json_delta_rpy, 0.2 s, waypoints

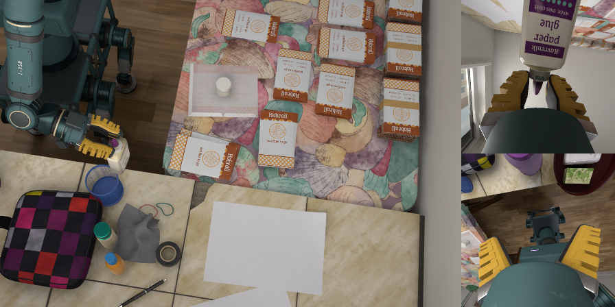R 464 28 1121, 0 0 -100, 0 -100 0, 87. L 540 420 1012, 11 95 -30, -99 11 -1, 25. Camera 989 721 2176, -37 -3 -93, -15 99 3

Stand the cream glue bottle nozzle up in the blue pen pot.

{"right": {"position": {"x": -0.2, "y": -0.2, "z": 0.1}}, "left": {"position": {"x": 26.2, "y": -24.3, "z": -4.0}, "rotation": {"roll": 0.0, "pitch": 0.0, "yaw": -15.0}, "grip": 0.10}}
